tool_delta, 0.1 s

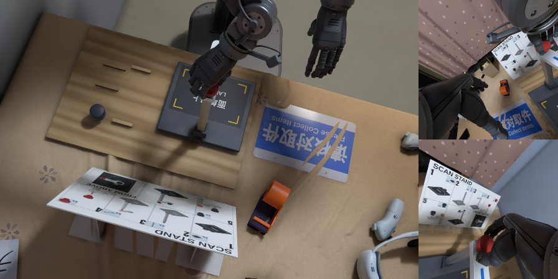R 79 832 383, -1 100 0, -80 0 -60, 36, tips 12 14 105, 18 62 106, 4 63 106, -11 55 102, -23 57 92. L 289 767 447, 0 100 0, 8 0 100, 81, tips 13 10 103, 18 -89 104, 3 -90 105, -11 -90 102, -24 -88 86. Base. Camera 1164, 9 95 30, 100 -9 0

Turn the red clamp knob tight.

R499499500500501436506t500497500i500505500m500504500r500508500l500508500 L501500500500500500500 B500500500
